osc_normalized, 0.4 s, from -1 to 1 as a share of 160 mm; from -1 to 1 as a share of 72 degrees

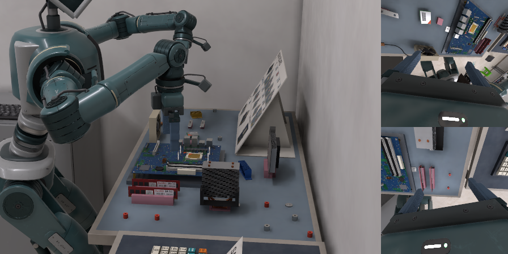R 305 -395 212, 0 0 -100, 0 -100 0, 110. L 417 160 210, -21 -46 -87, -14 -86 49, 110. Base. Camera 101 -1721 708, 18 93 -33, 98 -19 0

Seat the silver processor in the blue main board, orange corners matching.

[0.000, 0.000, 0.000, 0.000, 0.000, 0.000, -1.00, 0.163, -0.085, -0.204, 0.205, -0.098, -0.041, -1.00, 0.000, 0.000, 0.000]
